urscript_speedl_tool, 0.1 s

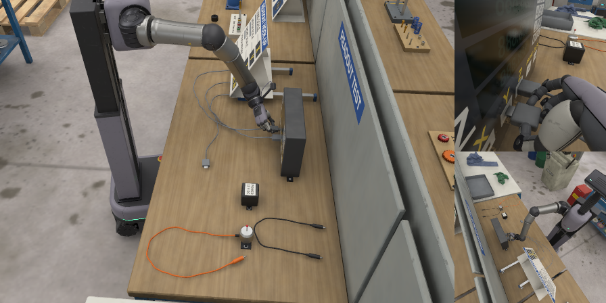R 191 1081 1209, 65 75 -13, -20 0 -98, 13, tips 9 22 91, 17 56 93, 5 37 53, -8 36 47. Base. Camera 1135, 0 71 71, 100 0 0

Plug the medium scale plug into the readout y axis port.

speedl(in_tool([0.016, -0.008, 0.015, -0.01, 0.01, 0.14]), a=5)
rq_move(255)
set_thumb([0.011, 0.003, -0.001])
set_index([0.000, 0.000, 0.000])
set_middle([0.000, 0.000, 0.000])
set_ring([0.000, 0.000, 0.000])
set_base([0.000, 0.000, 0.00])
